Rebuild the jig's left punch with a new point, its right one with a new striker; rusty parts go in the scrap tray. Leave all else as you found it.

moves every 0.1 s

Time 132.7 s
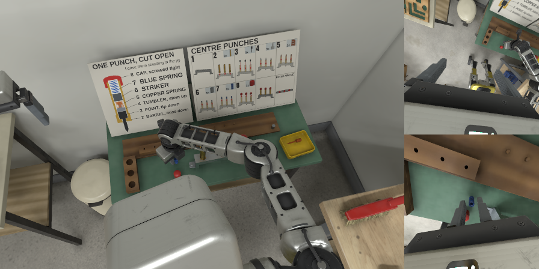C562 R473749354500600500573500568026e537676325 L407624317501600500595500532110e411600252

hold
hold
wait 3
R500495500
R500487500
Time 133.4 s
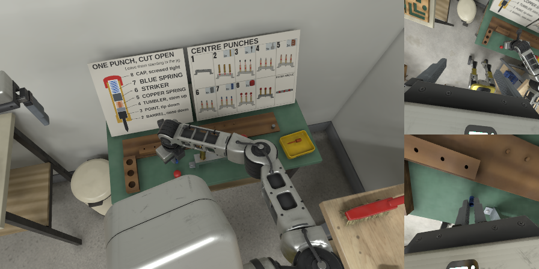C562 R473748354500600500573500568012e537676325 L407624317501600500595500532110e411600252

R500475500501501500500
R501465500501502501500
R502456501502502502500
R503450501503503502500e515474507
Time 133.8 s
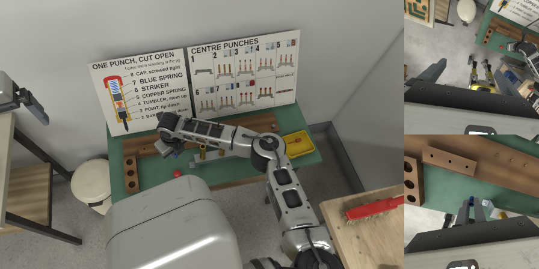C562 R473734354498600502575500566012e541670327 L407624317501600500595499532110e411600252

R503447501504504502500e514471506
R505449500504504503500
R514459498505505503500
R524470497506506504500
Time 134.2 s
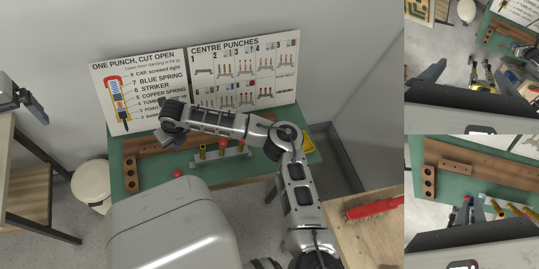C562 R477713354494599510579499561012e550659330 L407624317501600500595499532110e411600252

R536483496508507506500
R544493495510509507500
R543498495510510507500
R534499496509508506500
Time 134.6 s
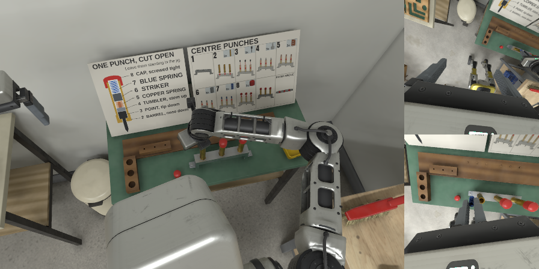C562 R494708352486596525586499550012e572658327 L407624317501600500595499532110e411600252

R519505497505505504500
R507511499502502501500
R501509500
hold
